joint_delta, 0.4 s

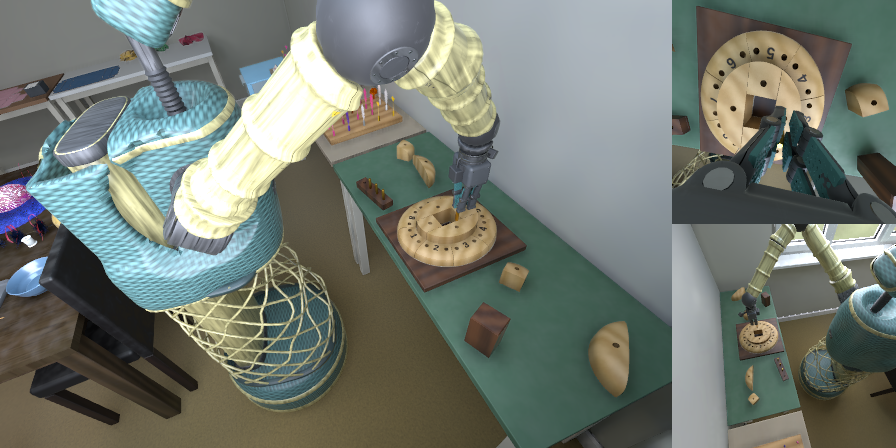R joints 138 22 27 111 -49 -47 40, 696 -158 167, 0 1 -100, 10 -100 -1, 8. Torso joints 579. Base. Camera 334 -764 803, 1 71 -71, 97 -17 -15

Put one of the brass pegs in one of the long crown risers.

R491498492498491512501492 B500500500
